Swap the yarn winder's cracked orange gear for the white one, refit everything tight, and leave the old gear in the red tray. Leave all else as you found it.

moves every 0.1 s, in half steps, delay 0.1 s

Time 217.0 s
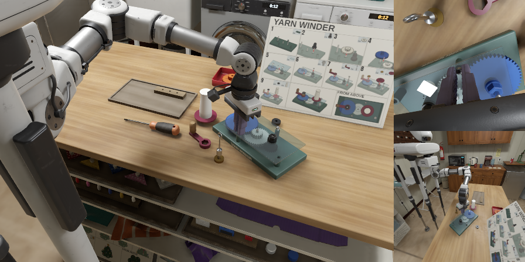C540 R536647423500600500472500596009e450573448

R500500500500568500500
hold
R500500500500504500500
hold
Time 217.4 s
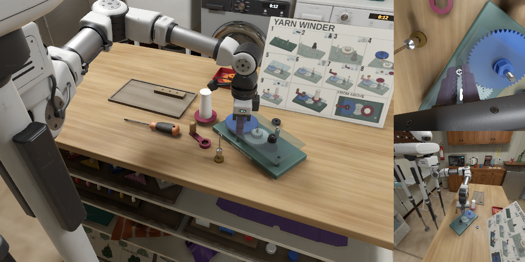C540 R536647423500600500512500599009e450573448

hold
R500500500500500500510
hold
hold
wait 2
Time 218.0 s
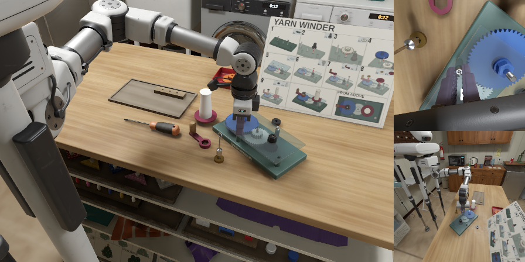C540 R536647423500600500513500599019e450573448

hold
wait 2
R500490500
R500478500500494500500
R502478499500470500500
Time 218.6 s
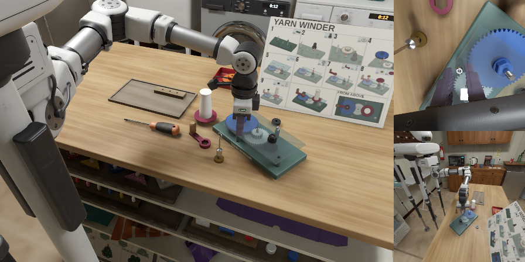C540 R536645423500600500511500599019e450572448

R504484499500442500500
R506486500500416500500
R511484501500398500500
R515486502500390500500
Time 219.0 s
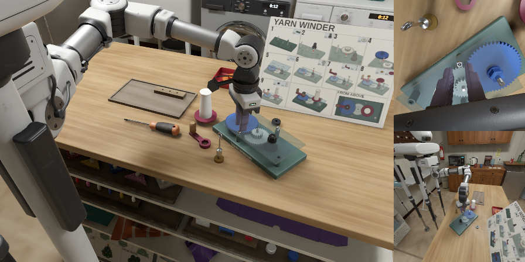C540 R538641423500600500447500585019e451569448

R519490503501388502500
R519492503501388502500
R519494501502388499500
R521494503502388499500
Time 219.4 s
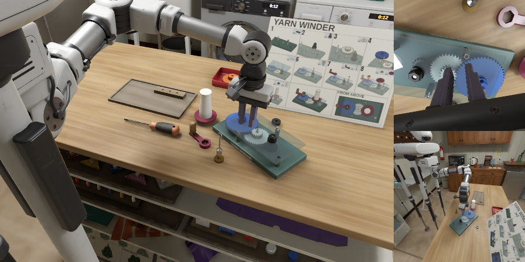C540 R541640424500600500404500528019e455566446

R521496503500388500500
R521496503499388498500
R521498501501388498500
R521498503502388499500
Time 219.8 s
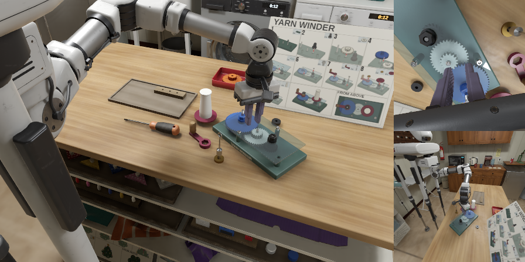C540 R546639424500600500420500440019e459564444

R521498503500388500500
R521498503500388500500
R519498503500388500500
R521498503502390499500
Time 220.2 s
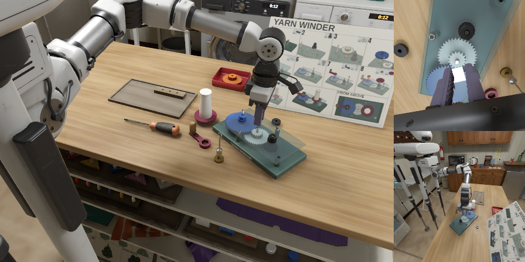C540 R550639425500600500480499402019e464561442

R521498503502388499500
R521500503502388499500
R521500503500388500500
R521500501500388500500
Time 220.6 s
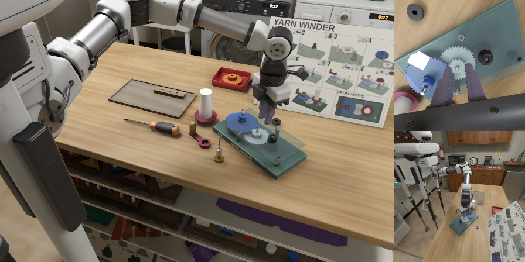C540 R555638425499600499567500425019e468559439

R521500503502388499500
R521500503502388499500
R521500503501388498500
R521502503502388499500
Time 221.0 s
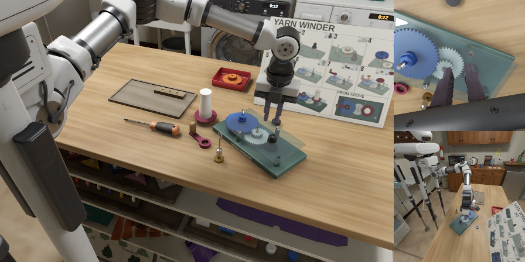C540 R560639426500600500600500498019e473556436

R519504503500388500500
R521504503500390500500
R518504504500394500500
R515506500502414499500
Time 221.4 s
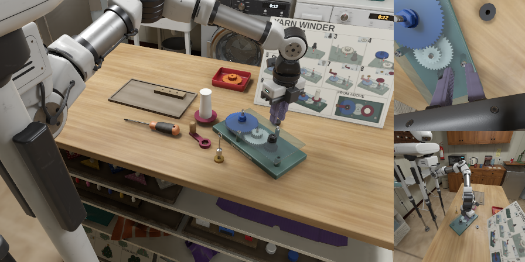C540 R563639426500600500577501564019e478554432

R509506502502436499500
R504506499500466500500
R500502500
hold
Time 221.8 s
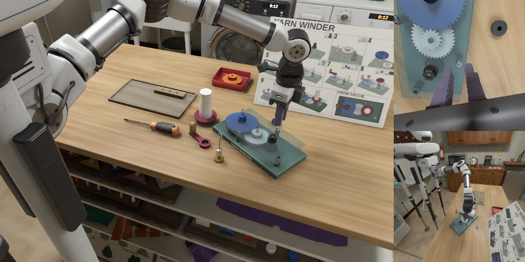C540 R565640426500600500555500584019e479553431

R500500500500500500500
R500500500
R500502500
R500514500500494500500
R500528500500490500500
R500530500500490500500
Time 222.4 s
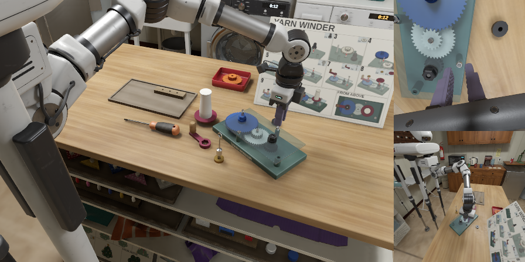C540 R565643426500600500552500586019e480555431

R500522500499492498500
R500510500
hold
hold
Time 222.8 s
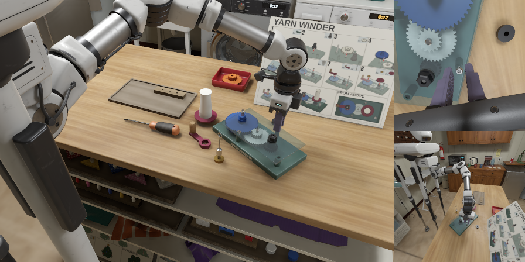C540 R565646426501600500549500587019e480556432

R500500500500500500488
hold
hold
hold
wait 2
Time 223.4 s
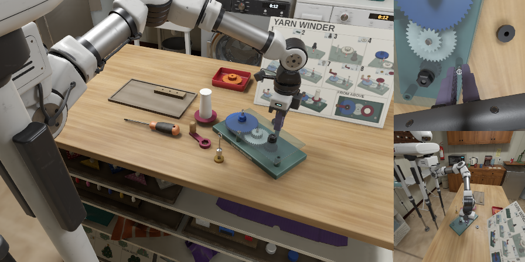C540 R565646426500600500549500587009e480556432

R500500500500500500497
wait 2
R500502500
R500504500500508500500
R500504500500548500500
R500504500500592500500
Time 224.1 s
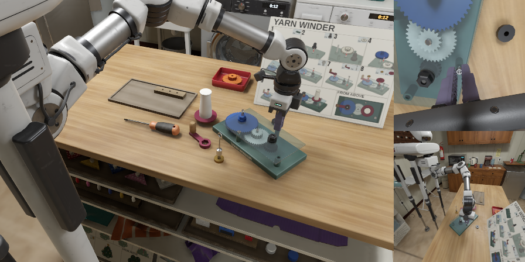C540 R565646426500600500554500584009e480557432

R500504500500614500500
R500504500500618500500
R500504500500618500500
R500502500500620500500
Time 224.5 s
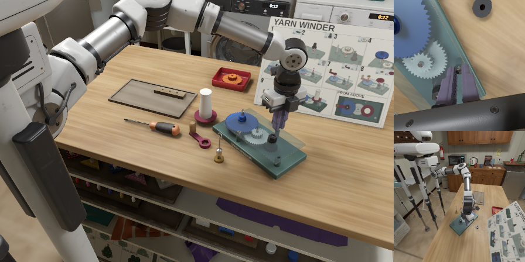C540 R564646426500600500598500519009e478561434

R500502500500620500500
R502502499500618500500
R502502499500618500500
R502502499500618500500
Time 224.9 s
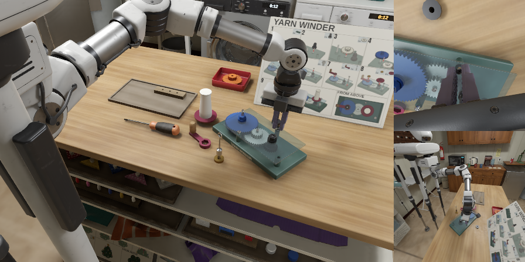C540 R564646426500600500578500437009e478565435

R502502499500618500500
R502502499500618500500
R502502499500620500500
R502502499498620501500
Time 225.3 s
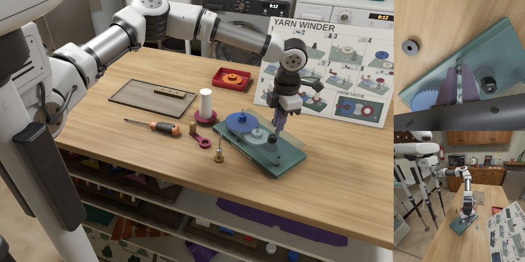C540 R564646427500600500492500400009e477568436

R502502499498618501500
R502502499500618500500
R502502499500618500500
R501502498498618501500
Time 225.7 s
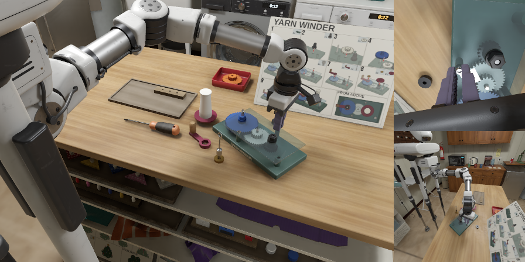C540 R564646427500600501425500433009e477571437

R501500498498618501500
R501500498498618501500
R501500498500620500500
R501500498500620500500
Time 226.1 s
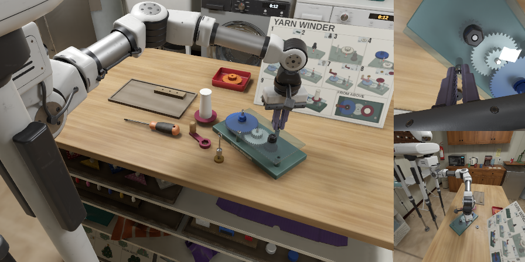C540 R564646427500600500403500524009e476573438

R501500498498618501500
R501500498498618501500
R501500498498618501500
R501500498500610500508
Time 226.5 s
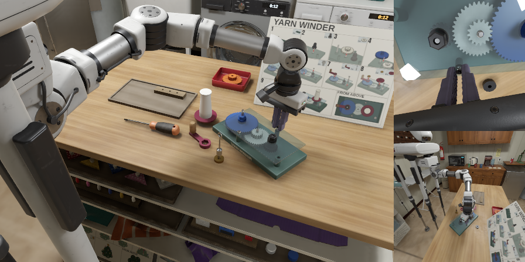C540 R564647427500600500446500584009e476575438

R501500498500570500500
R501500498500528500500
hold
hold
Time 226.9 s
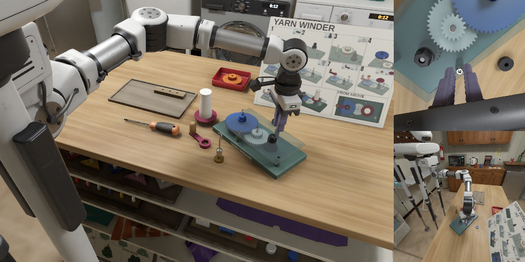C540 R565647426500600500486500599017e476575438

hold
R499500502499448498500
R501500502499398498500
R500500500500380500500
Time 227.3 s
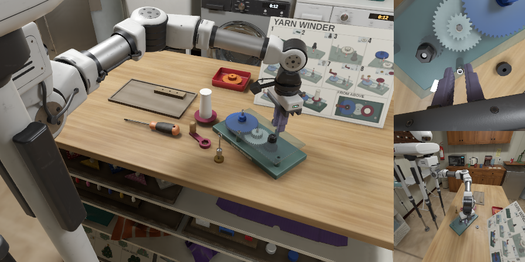C540 R565647427501600500443500582017e476575438

R499500498500380500500
R500500500500378500500
R500500500500378500500
R500500500500378500500
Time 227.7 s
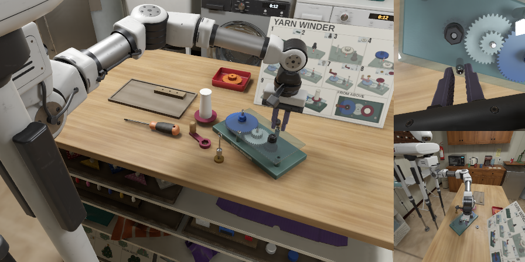C540 R565647426500600500402500518017e476573437

R500500500500378500500
R500500500499378498500e501482498
R500498500499378498500
R498498501500378500500
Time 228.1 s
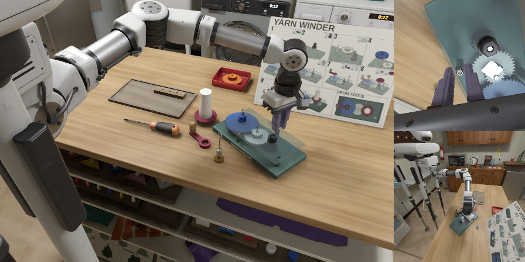C540 R565647426500600500425500434017e476570437

R500500500500378500500
R501500502500378500500
R500500500500378500500
R500500500500378500500
